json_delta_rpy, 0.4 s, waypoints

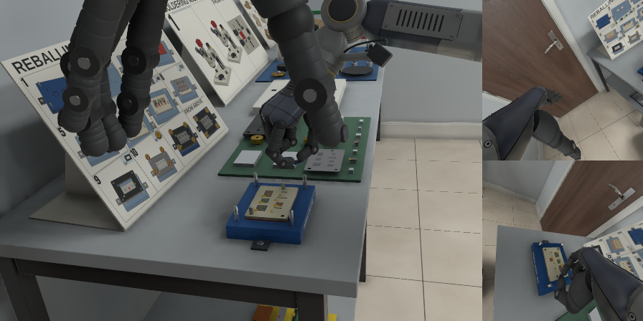R 419 -151 66, 2 1 -100, 67 74 2, 1, tips 18 35 106, 19 57 108, 7 45 64, -10 42 57, -22 41 52. L 363 290 302, 0 0 -100, -100 0 0, 96, tips 15 12 123, 21 -106 124, 4 -106 125, -13 -107 122, -28 -104 102. Base. Camera 272 521 390, 30 -86 -41, -95 -29 -9

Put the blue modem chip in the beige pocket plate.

{"right": {"position": {"x": 3.8, "y": 25.6, "z": -1.5}, "rotation": {"roll": 0.7, "pitch": 0.4, "yaw": 45.9}, "grip": 0.00, "thumb": {"thumb_x": 0.5, "thumb_y": 4.0, "thumb_z": -2.0}, "index": {"index_x": 0.5, "index_y": -3.5, "index_z": -1.7}, "middle": {"middle_x": 0.0, "middle_y": 0.1, "middle_z": 0.0}, "ring": {"ring_x": 0.3, "ring_y": -0.2, "ring_z": 0.1}, "little": {"little_x": 0.4, "little_y": 0.0, "little_z": -0.1}}, "left": {"position": {"x": -0.2, "y": -0.3, "z": 0.0}, "rotation": {"roll": 0.0, "pitch": -0.1, "yaw": 0.0}}}
